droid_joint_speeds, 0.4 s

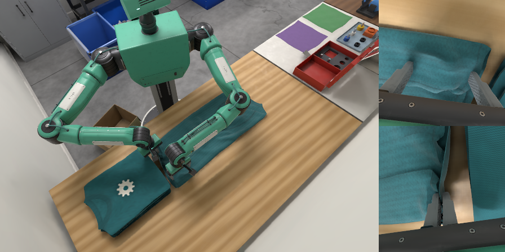R joints 84 45 -96 117 -93 77 50, 482 -144 850, -6 13 -99, 38 -91 -14, 4. L joints 77 9 -86 78 77 -89 -89, 615 -52 837, 1 -1 -100, 38 -93 1, 94. Torso joints 580. Base. Camera 1010 -50 1900, -51 9 -86, 29 95 -7

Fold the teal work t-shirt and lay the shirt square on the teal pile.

[0.00, 0.00, 0.00, 0.01, 0.00, 0.00, 0.00, 0.97, 0.04, 0.01, 0.03, 0.03, 0.03, -0.05, 0.02, 0.12, 0.000, 0.000, 0.000, 0.000]
